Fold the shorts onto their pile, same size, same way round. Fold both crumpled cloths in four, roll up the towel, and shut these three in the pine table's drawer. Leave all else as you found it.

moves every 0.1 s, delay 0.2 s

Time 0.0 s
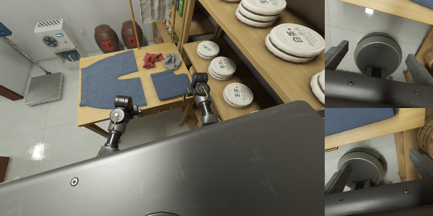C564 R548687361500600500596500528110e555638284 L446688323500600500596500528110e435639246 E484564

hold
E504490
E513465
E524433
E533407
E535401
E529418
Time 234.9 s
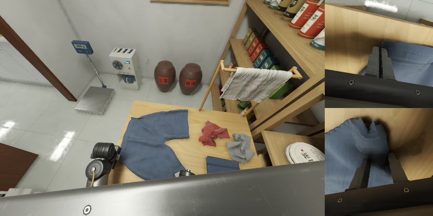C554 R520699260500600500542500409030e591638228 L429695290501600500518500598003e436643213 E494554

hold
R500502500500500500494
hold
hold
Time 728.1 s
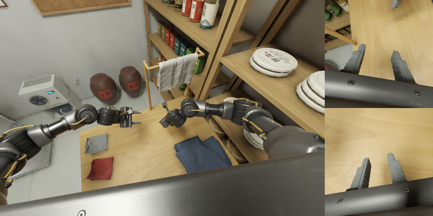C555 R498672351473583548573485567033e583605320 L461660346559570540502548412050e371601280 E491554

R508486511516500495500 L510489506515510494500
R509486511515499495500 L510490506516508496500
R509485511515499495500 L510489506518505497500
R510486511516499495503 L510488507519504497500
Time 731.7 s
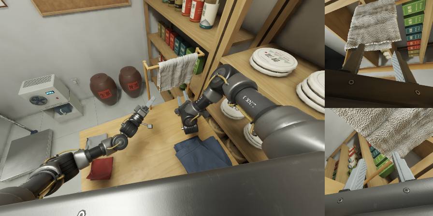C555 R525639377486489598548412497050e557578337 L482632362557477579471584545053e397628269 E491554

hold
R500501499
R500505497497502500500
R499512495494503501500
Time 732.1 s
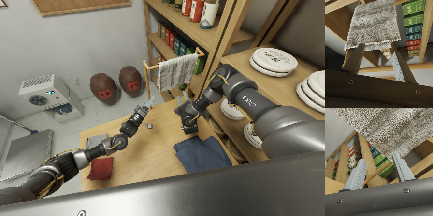C555 R525639377486489598548412497050e557578337 L482632362557478579471584545053e397628269 E491554

R499519492491505502500
R498526488488506503500e509517494
R497532483484507503500
R495536479481508504500
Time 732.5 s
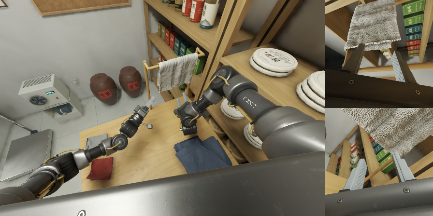C555 R525643375489495599549413501050e558580337 L482632362557478579471584545053e397628269 E491554

R493540475478508505500
R490542471476508506500
R487542467474507507500
R483541464472506509500
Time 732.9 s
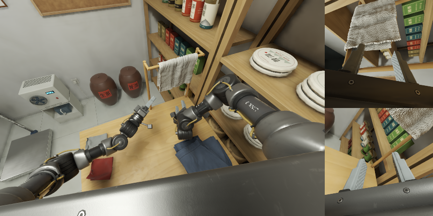C555 R523657368499518598554418516050e563588333 L482632362557478579471584545053e397628269 E491554

R480538462470505510500
R477533462470503512500
R474526464471501514500
R471518467473499516500e525525475
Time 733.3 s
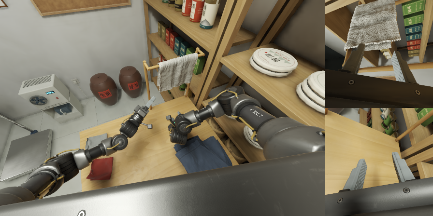C555 R517672355504552585565434538050e570598327 L482632362557478579471584545053e397628269 E491554

R470509472476497515500e525527473
R470502477480492513500e522527471
R471496483484487511500e517525471
R475493488488483509500e516525469
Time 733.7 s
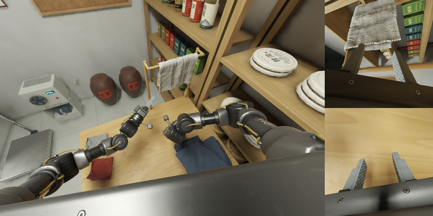C555 R506680341489580559574467558050e581612315 L482632362557478579471584545053e397628269 E491554

R480489494493482509500e514524468
R487488499496482509500e515523467
R495487503499483509500e515521466
R502487507502484508500e515518465
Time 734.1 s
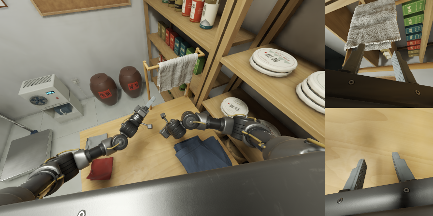C555 R496677337469585542563486577050e587621303 L482632362557478579471584545053e397628269 E491554

R509488509504485508500e514517465
R514489511506487507500e514515465
R520490511507488506500e514513466
R523490511509490505500e513510468
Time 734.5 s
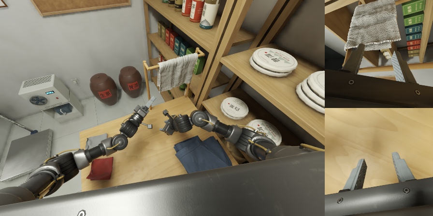C555 R497673339454581535549490587050e590626293 L482632362557478579471584545053e397628269 E491554

R526491511509492504500e513509470
R526492509509493503500e512507472
R526494508509494502500e510505475
R524495507509495502500e509504477
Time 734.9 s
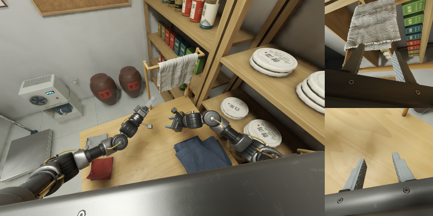C555 R505670343443574536537484591050e596630282 L482632362557478579471584545053e397628269 E491554

R521496505508496501500e507503481
R518496504506497500500e506502485
R515497503505498500500e504501489
R510498502e503501492
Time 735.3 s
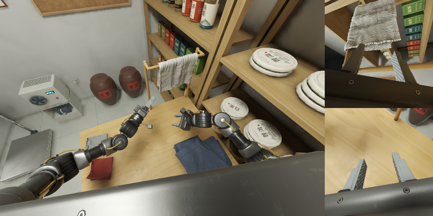C555 R515667346438568540530473592050e600632272 L482632362557478579471584545053e397628269 E491554

hold
hold
hold
hold
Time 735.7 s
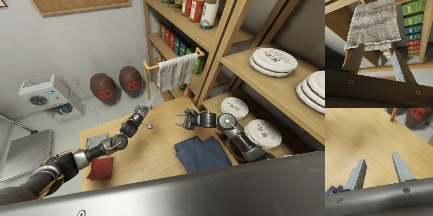C555 R519667347438566542529470591050e600632270 L482632362557478579471584545053e397628269 E491554

hold
R500498502502501500504 L501499500501499501500
R501496505505501500500
R502494508508502499500 L501498501502498502500
R502491511511503499500 L501498501503497502500
R502488515515504499500 L501497502504495503500
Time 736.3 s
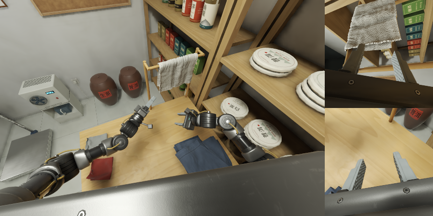C555 R519666348438565544530468590054e600633269 L483632362557477579470584545053e397628269 E491554

R503485518518505499500 L502497502504494504500
R505484519519505499500 L502497502504494504500
R505483518519505499500 L502497502505494504500
R506483519519505499500 L502497502505494504500
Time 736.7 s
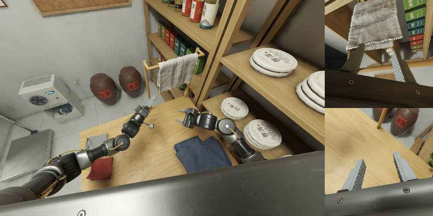C555 R520662353441557557533452582054e598635263 L483631363553476581464581547053e399629269 E491554

R506484518519506499500 L502496502505494504500
R507483518519506499500 L502496502504494504500
R507483517519506498500 L501497502504494504500
R507482517519505498500 L502496502505494503500
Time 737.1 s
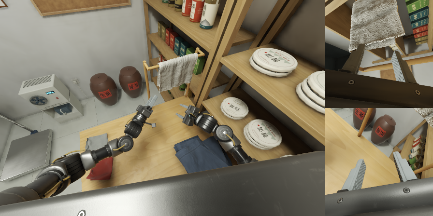C555 R522655361447540575538432563054e592639254 L484630364548473584455575549053e404631269 E491554

R507483516520505499500 L502496502505494503500
R508483516519505499500 L502497503505494504500
R509483515519506499500 L502497502504494504500
R509482515519506498500 L503497502504494504500
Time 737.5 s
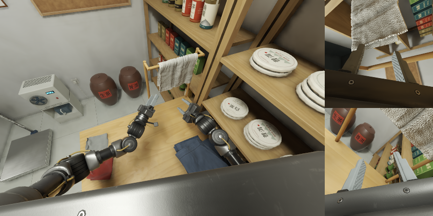C555 R525649367452523585539419544054e588640252 L485629365543471585449570550053e407632269 E491554

R509483513518505499500 L502497502504495504500
R506489509512503499500 L501498501503497503500
R503495504
hold
